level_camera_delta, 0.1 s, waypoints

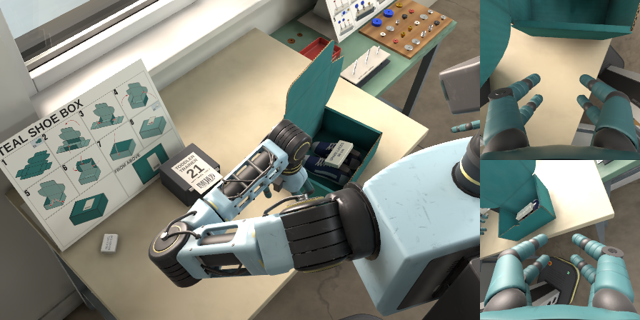R 569 935 810, -69 67 28, 68 47 56, 35, tips 19 -25 131, 19 25 131, -19 25 131, -19 -25 131. L 116 966 648, 5 100 8, 84 0 -54, 56, tips 18 36 131, 19 -36 131, -19 -36 131, -19 36 131. Base. Camera 1866, 1 79 61, 100 -1 0

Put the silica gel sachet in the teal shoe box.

R500500500500500499501t500500500i500500500m500500499r500500500 L443513471494493504501t500500500i500500500m500500500r500500500 B500500500
